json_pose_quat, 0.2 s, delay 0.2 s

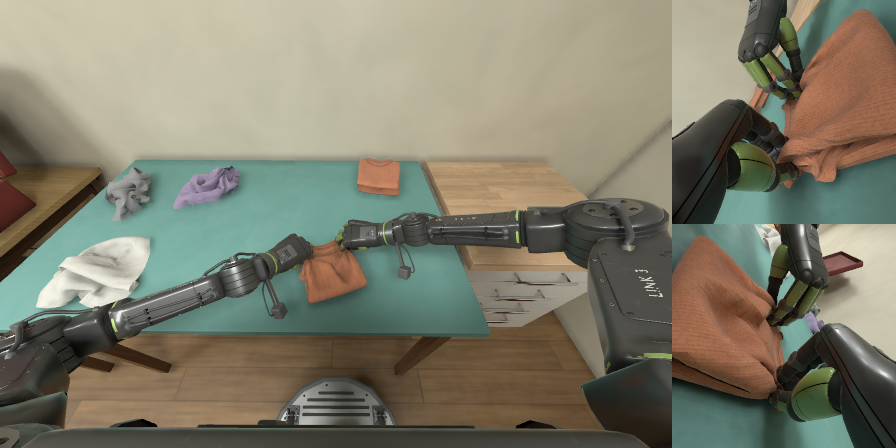R 498 -24 823, 35 36 -87, -6 93 36, 2, tips 14 35 126, 21 53 126, 5 51 126, -12 47 122, -28 49 109. L 462 90 822, 49 -7 -87, -51 78 -36, 2, tips 14 -38 126, 21 -56 126, 4 -53 128, -13 -47 122, -27 -49 109. Base. Head 0 48. Camera 100 0 1368, 67 0 -74, 0 -100 0
{"right": {"position": [0.498, -0.024, 0.823], "rotation": [0.180, 0.005, 0.966, 0.186], "gripper": 0.002, "thumb": [0.014, 0.035, 0.126], "index": [0.021, 0.053, 0.126], "middle": [0.005, 0.051, 0.126], "ring": [-0.012, 0.047, 0.122], "little": [-0.028, 0.049, 0.109]}, "left": {"position": [0.462, 0.090, 0.822], "rotation": [0.229, -0.308, 0.916, -0.118], "gripper": 0.002, "thumb": [0.014, -0.038, 0.126], "index": [0.021, -0.056, 0.126], "middle": [0.004, -0.053, 0.128], "ring": [-0.013, -0.047, 0.122], "little": [-0.027, -0.049, 0.109]}, "base": [0.000, 0.000, 0.000], "head": [0.002, 0.836]}

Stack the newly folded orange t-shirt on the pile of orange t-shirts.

{"right": {"position": [0.499, -0.026, 0.831], "rotation": [0.185, 0.002, 0.965, 0.186], "gripper": 0.000, "thumb": [0.017, 0.057, 0.118], "index": [0.020, 0.039, 0.121], "middle": [0.005, 0.044, 0.123]}, "left": {"position": [0.461, 0.091, 0.830], "rotation": [0.230, -0.307, 0.916, -0.115], "gripper": 0.000, "thumb": [0.017, -0.062, 0.117], "index": [0.020, -0.044, 0.122], "middle": [0.004, -0.044, 0.123]}, "head": [0.005, 0.835]}
